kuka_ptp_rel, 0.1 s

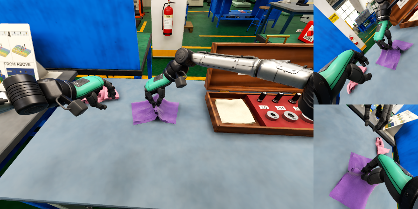R joints 99 17 -103 66 126 -53 -52, 561 46 49, -1 0 -100, 3 100 0, 0, tips 15 36 125, 24 49 125, 6 50 126, -10 43 56, -22 42 51. L joints 44 82 -41 134 47 -42 43, 487 204 124, 32 -12 -94, -87 35 -34, 29, tips 15 -25 125, 24 -69 125, 6 -69 125, -10 -40 66, -21 -39 59. Torso joints 230. Base. Head 4 36. Camera 149 6 444, 72 6 -70, 7 -100 -1

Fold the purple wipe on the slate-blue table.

R: PTP_REL {A1 1.58, A2 0.20, A3 -0.83, A4 0.44, A5 1.38, A6 -0.23, A7 0.04}
L: PTP_REL {A1 0.08, A2 0.06, A3 0.08, A4 0.05, A5 0.15, A6 -0.04, A7 -0.03}
L: GRIP(29.1)
